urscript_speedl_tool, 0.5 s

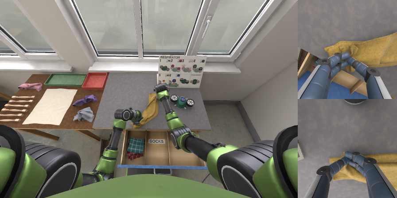R 87 814 546, 1 100 5, 1 5 -100, 0, tips 0 -2 144, 12 2 146, -12 9 147. L -87 813 306, 5 100 3, 87 -6 49, 0, tips 0 6 145, 12 -4 146, -12 -4 146. Base. Head 0 57. Camera 1601, 0 84 54, 100 0 0

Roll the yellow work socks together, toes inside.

speedl(in_tool([-0.005, -0.010, 0.000, 0.00, 0.00, 0.00]), a=5) # right
rq_move(218) # right
set_thumb([0.000, -0.072, 0.023]) # right
set_index([0.000, 0.064, 0.016]) # right
set_middle([0.000, 0.055, 0.014]) # right
speedl(in_tool([0.000, -0.012, 0.001, 0.00, 0.00, 0.00]), a=5) # left
rq_move(204) # left
set_thumb([0.000, 0.087, 0.026]) # left
set_index([0.000, -0.078, 0.019]) # left
set_middle([0.000, -0.079, 0.019]) # left
set_base([0.000, 0.000, 0.000])
set_head([0.00, 0.00])
